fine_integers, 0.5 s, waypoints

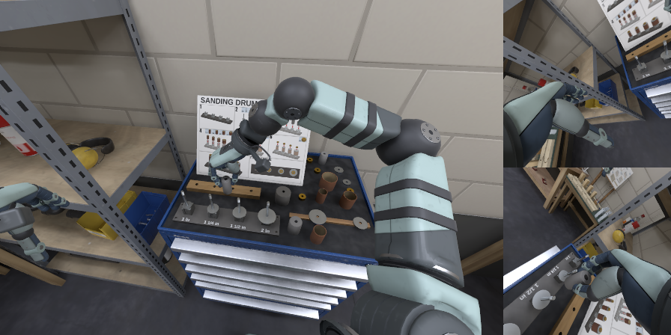R 465 -104 185, -1 -1 -100, 46 89 -1, 17, tips 12 22 105, 21 52 106, 6 52 105, -9 37 47. L 399 198 273, 1 -1 -100, -100 0 -1, 81, tips 13 10 103, 18 -89 104, 3 -89 105, -11 -90 102. Base. Camera 130 -33 549, 67 -29 -68, -39 -92 0
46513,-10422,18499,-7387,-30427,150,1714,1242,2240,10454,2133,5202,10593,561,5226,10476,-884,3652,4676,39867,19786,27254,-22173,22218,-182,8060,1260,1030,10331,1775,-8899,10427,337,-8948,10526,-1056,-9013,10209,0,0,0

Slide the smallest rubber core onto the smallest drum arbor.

52665,-1187,18456,-7406,-30478,70,229,1518,3798,9989,1883,4173,10263,538,4763,10287,-911,3582,4653,39859,19887,27243,-22171,22225,-186,8060,1259,1028,10332,1776,-8899,10427,337,-8948,10526,-1057,-9014,10208,4,27,3
